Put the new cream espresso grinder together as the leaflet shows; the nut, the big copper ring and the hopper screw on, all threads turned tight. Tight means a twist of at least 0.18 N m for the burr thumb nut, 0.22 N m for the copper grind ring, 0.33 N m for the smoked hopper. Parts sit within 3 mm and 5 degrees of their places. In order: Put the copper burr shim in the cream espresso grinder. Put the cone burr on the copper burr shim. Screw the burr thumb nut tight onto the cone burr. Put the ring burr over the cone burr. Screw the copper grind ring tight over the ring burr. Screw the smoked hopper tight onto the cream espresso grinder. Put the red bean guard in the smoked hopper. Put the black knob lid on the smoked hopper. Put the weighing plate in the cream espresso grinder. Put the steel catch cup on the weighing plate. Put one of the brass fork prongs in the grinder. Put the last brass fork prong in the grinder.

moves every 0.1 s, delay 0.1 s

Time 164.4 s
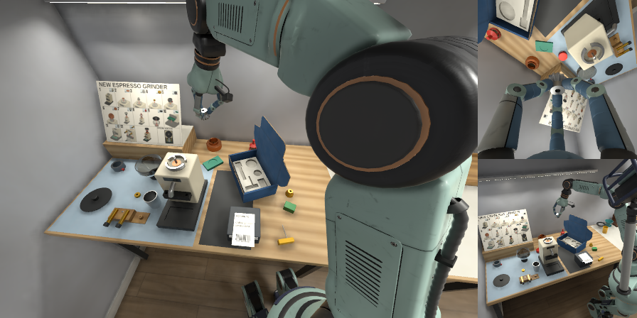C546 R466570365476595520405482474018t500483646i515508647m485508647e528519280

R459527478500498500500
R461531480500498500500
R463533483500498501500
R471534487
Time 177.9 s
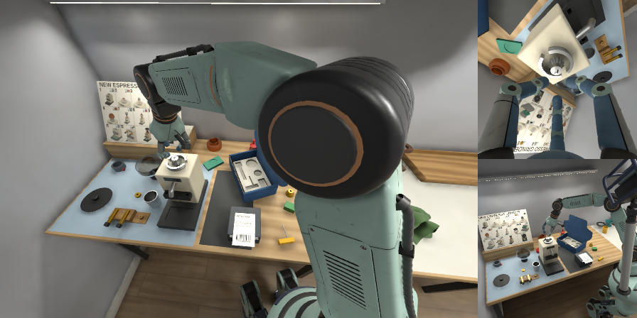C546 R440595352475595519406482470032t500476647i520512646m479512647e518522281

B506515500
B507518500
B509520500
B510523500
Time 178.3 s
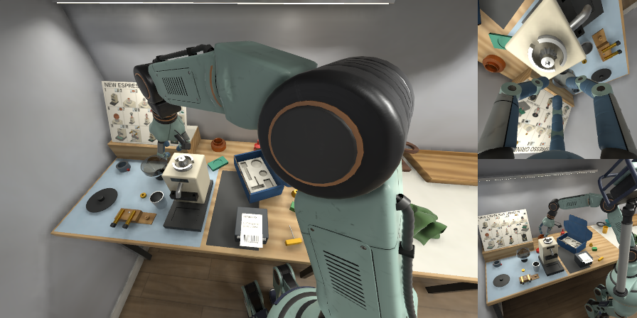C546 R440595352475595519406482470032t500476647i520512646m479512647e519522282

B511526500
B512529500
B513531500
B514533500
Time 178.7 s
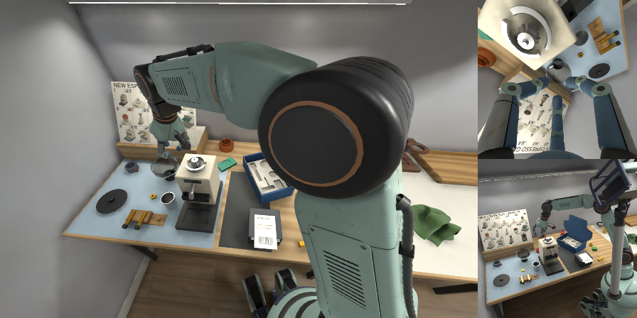C546 R440595352475595519406482470032t500476647i520512646m479512647e519522281

B514534500
B515536500
B515537500
B516538500
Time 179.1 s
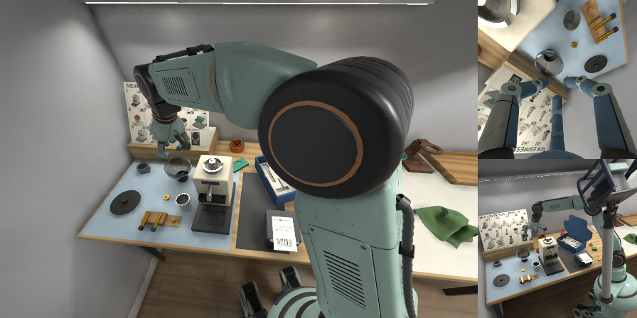C546 R440595352475595519406482470032t500476647i520512646m479512647e519522281

B516539500
B516540500
B516539499
B516538499
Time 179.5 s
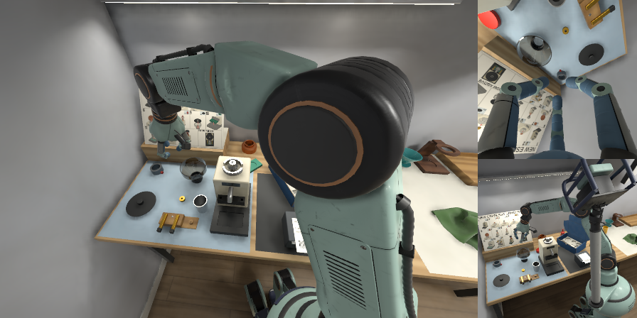C546 R441595352475595519406482470032t500476647i520512646m479512647e519522281

B516537500
B515535500
B514534500
B513533500
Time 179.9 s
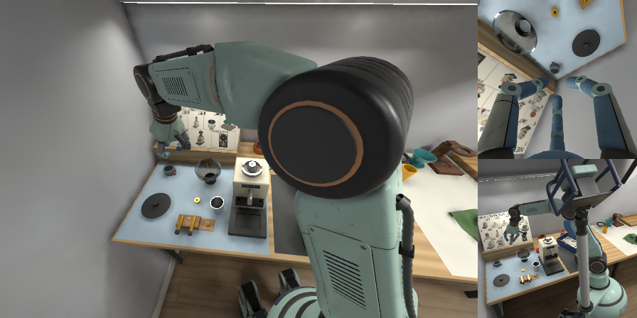C546 R440595352475595519406482470032t500476647i520512646m479512647e519522281

B513532500
B512529500
B511526500
B510523500
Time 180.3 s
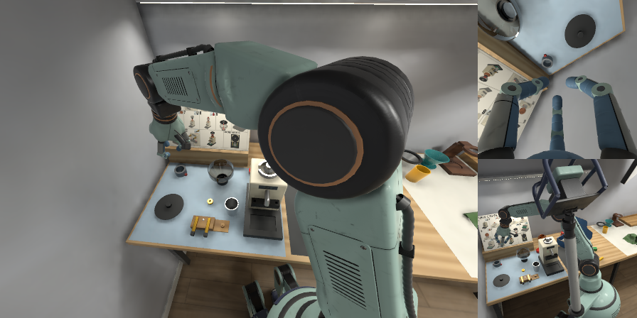C546 R441595352475595519406482470032t500476647i520512646m479512647e519522281

B509520500
B507517500
B505514500
B504511500
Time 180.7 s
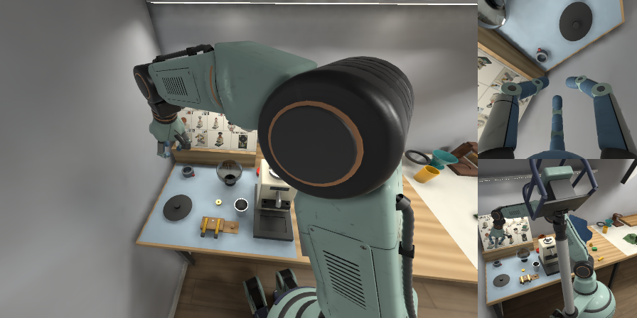C546 R441595352475595519406482470032t500476647i520512646m479512647e519522281

B503507500
B502504500
hold
hold
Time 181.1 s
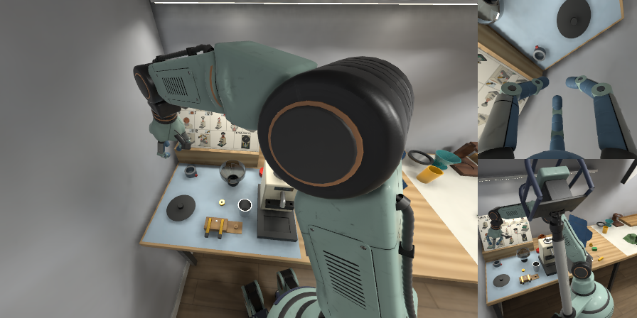C546 R440595352475595519406482470032t500476647i520512646m479512647e519522281

R501500499t500499500i501500500
R505504498500499499500t500493500i506503500m494503500
R511509496499498498500i506503500
R519519494498497497500
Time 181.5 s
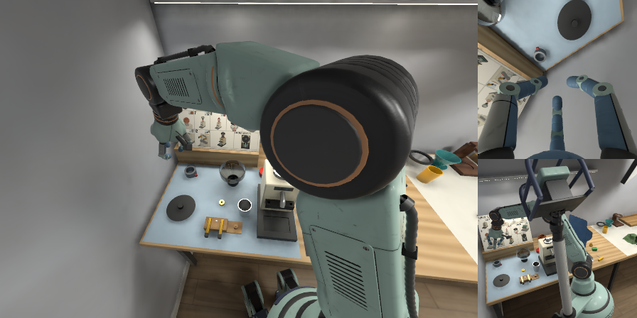C546 R443597351476595518407483469042t500471647i525514646m475514647e520522281

R526530491498496495500
R531538489497495494500
R532543488497495494500
R532546489497495494500
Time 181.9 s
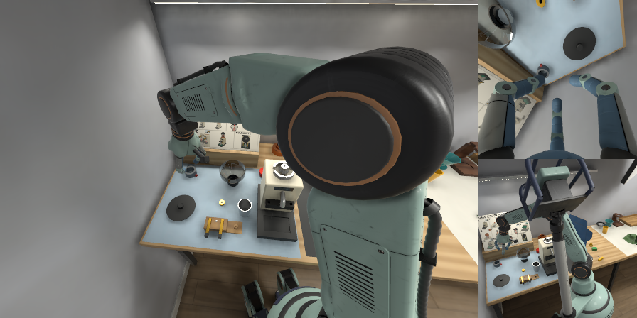C546 R456612347482598513408488463045t500469647i526515646m473515647e523520280

R531548489497495493500
R530548490497495494500
R528548490497495494500
R527548490496495494500
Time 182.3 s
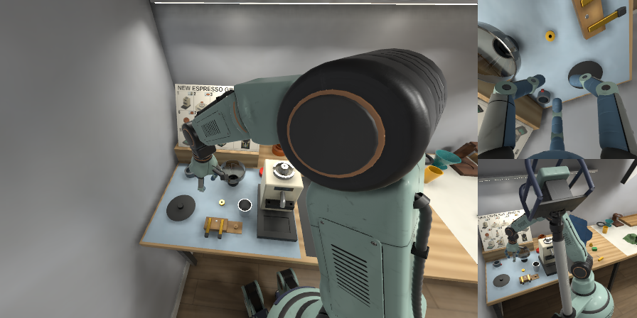C546 R469633342490599508410495456046t500469647i526515646m473515647e523522283

R525548490496494494500
R520543493497495495500
R514536495497496495500
R508525497497497496500
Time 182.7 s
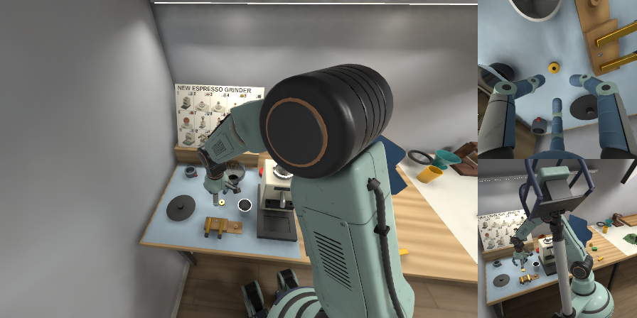C546 R478652338498600501414499450046t500469647i526515646m473515647e519527290

R504515499499498498500
R502507499500499499500
hold
hold
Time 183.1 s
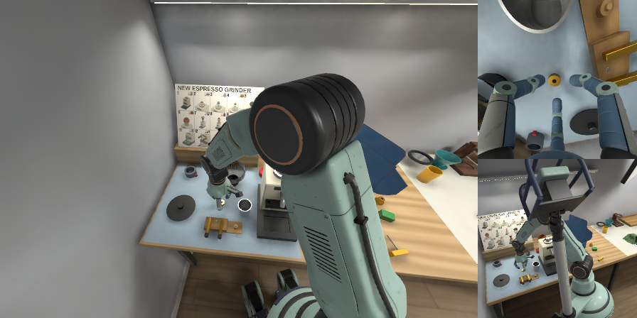C546 R480656337500600500415500448046t500469647i526515646m473515647e517529292

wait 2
R500503503t500505500i496498500m506497500
R501506504
R502512504499500500500t500505500i496498500
R502516502t500505500i496497500m506497499
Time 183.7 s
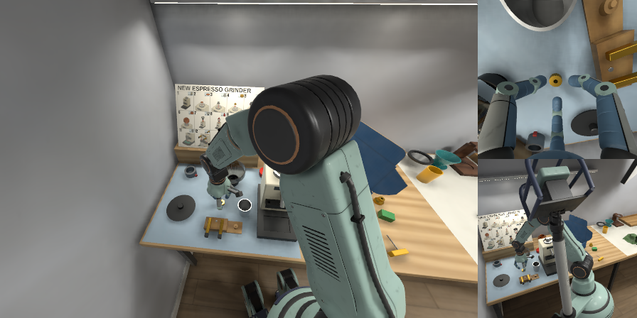C546 R480658338500600500415500448037t500473647i523514646m478513647e517531294

R500514501t500505500i496497500m505497500
R500508500t500505500i496497500m505497500
R500504500t500505500i496498500m505497500
R500501500t500505500i496498500m505497500
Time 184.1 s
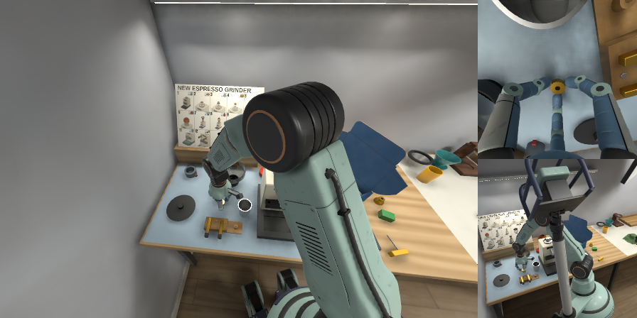C546 R480663339500600499415500448025t500480647i519511647m483510647e515533297

Rt500503500i496498500m501499500
Rt500503498i496498498m504497497
Rt500508496i490494495m511494494
Rt500512494i486492492m516491491
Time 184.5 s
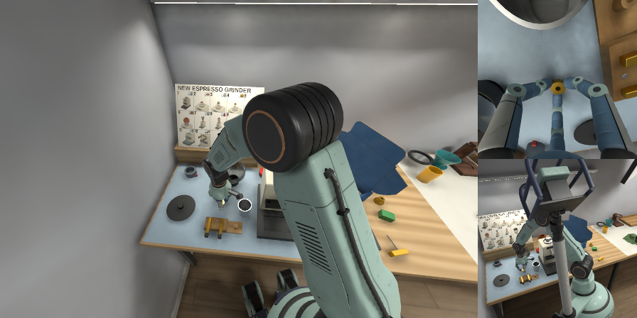C546 R480663339500600499415500448021t500481647i517510647m484509647e515533297

Rt500509496i489494494m513493494
hold
hold
R501493500
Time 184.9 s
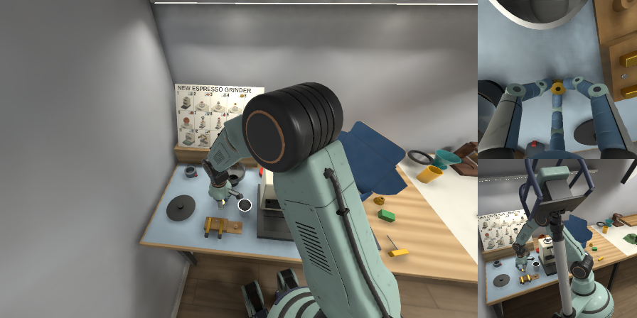C546 R480663339500600499415500448019t500482646i516510646m485508647e515533296

R502484500500499500500
R507471500500496500500
R513460501500493500500
R521454501500490500500
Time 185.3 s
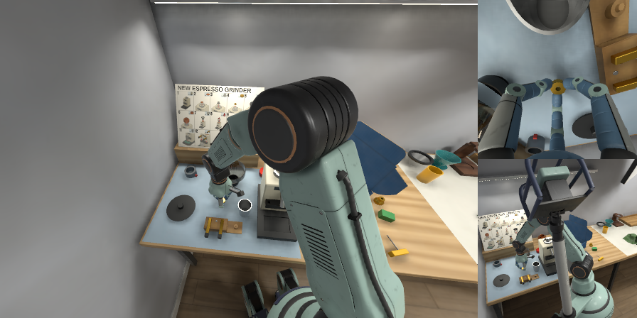C546 R482654339500600500417500445019t500482646i517510646m485508647e521527291

R526453502500487500500t500510496i488492494m514493493
R530455502500486500500t500511495i486492493m515492492
R532457502500486499500t500512494i485491491m517491490
R534458503500485499500
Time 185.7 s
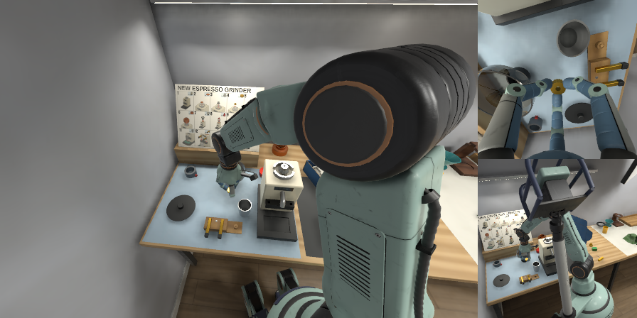C546 R494634340499600500429499430019t500483646i517509646m486508647e532518279

R536458503500485499500
R537460503500486499500
R538461503500485499500
R540463503500485499500
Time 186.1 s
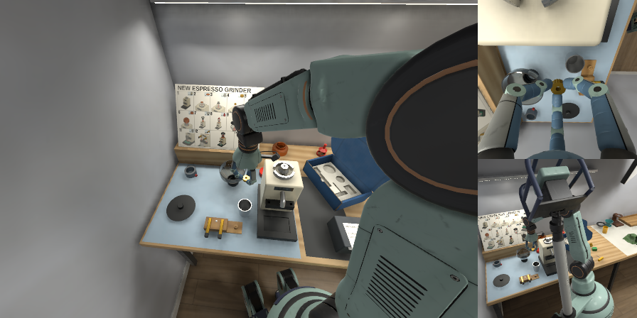C546 R510616341499600500446500416019t500483646i517509646m486508646e540512268

R541465503499486499500
R542468504499486500500
R542472504500485500500
R538481503500486499500
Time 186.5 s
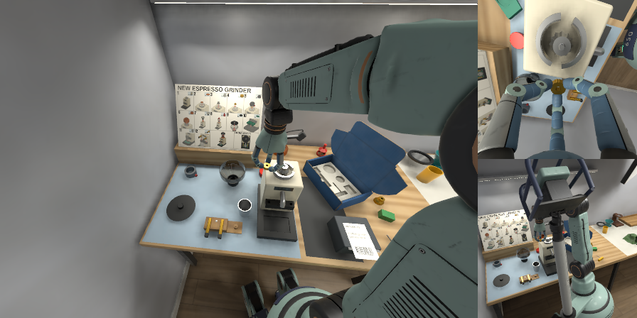C546 R527601342499600499466499406019t500483646i517509646m486508646e544510261

R530493502500489499500
R518503502500492499500
R508508501500495499500
R503506501
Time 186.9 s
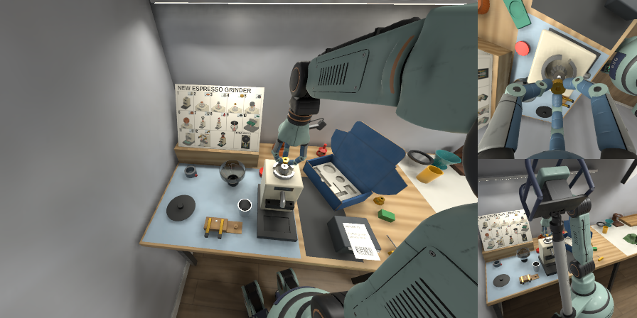C546 R538599343499600499481499402019t500483646i517509646m486508646e544510260

hold
hold
hold
R499501499
R498501498501500499500
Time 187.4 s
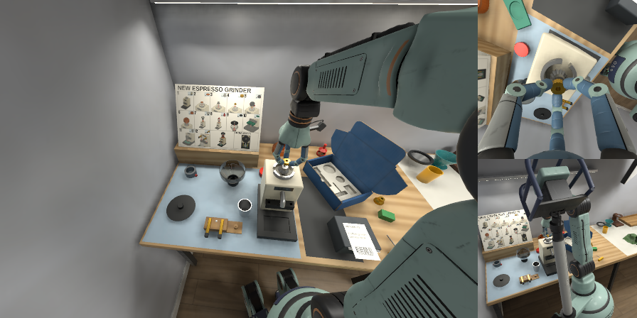C546 R539600343500600499482499402019t500483646i517509646m486508646e544510260

R498502498
R499503499
R500504500
R500504500
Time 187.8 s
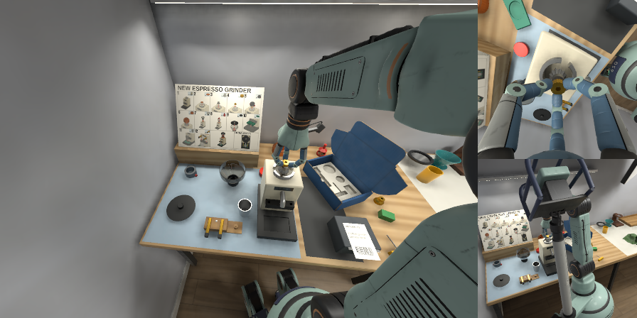C546 R538601342500600500482500402019t500483646i517509646m486508646e544510260

R500504500
R500505500
R500504500m517493491
R500500500
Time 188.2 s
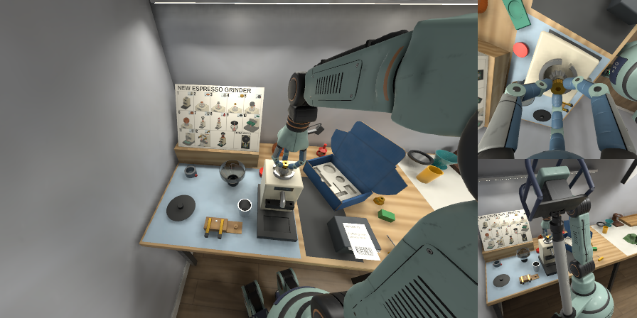C546 R538603342500600500482501402019t500483646i517509646m486508646e544510260

hold
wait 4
R500500500500513500500
R500500500500529501500t500514494i482490491m518492490
R500500500500542501500i481490490
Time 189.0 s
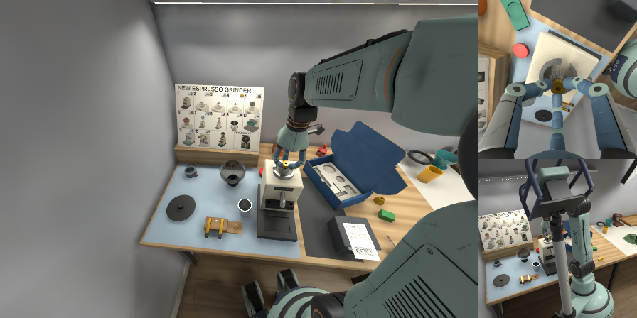C546 R538602342500600500468500405019t500483646i517509646m487509646e544510260

R500500500500551500500t500510496i486494494m512493494
R500501500500554500500t500511495i484493493m514492493
R500501500500554501500t500513494i482492491m516491491
R500501500500554501500t500515493i480491490m518490490
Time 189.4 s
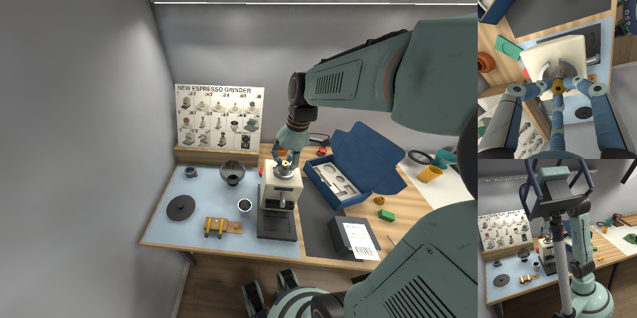C546 R539602343500600501412501453019t500482646i518508646m487509646e544510261

R500501500500555501500
R500501499500555500500
R500501499500555500500i480492490
R500501499500555501500
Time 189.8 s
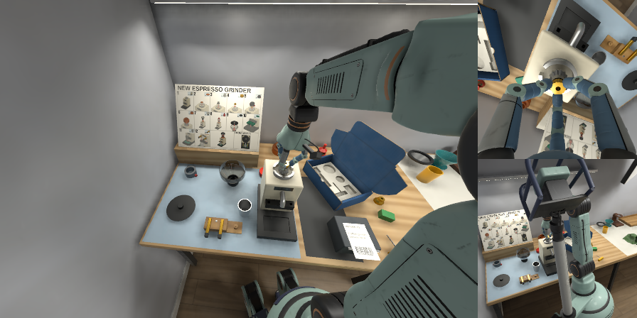C546 R539602343501600501406500533019t500483646i517509646m486508646e544510260

R500501499501555501500
R499501500501555501500
R499501500500554501500
R499501500500556501500
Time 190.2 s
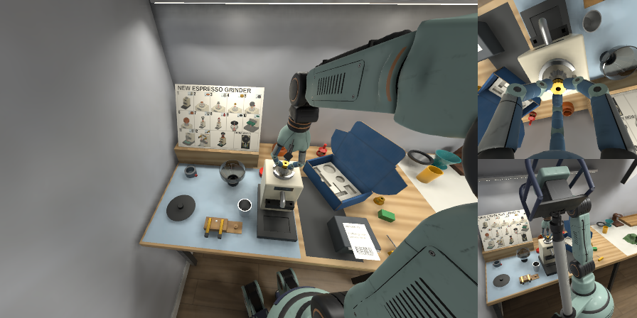C546 R539603342501600501460499592019t500483646i516509646m486508647e544510260

R499501500500555500500
R499501500500555500500
R499501500501555501500
R499501500501554501500
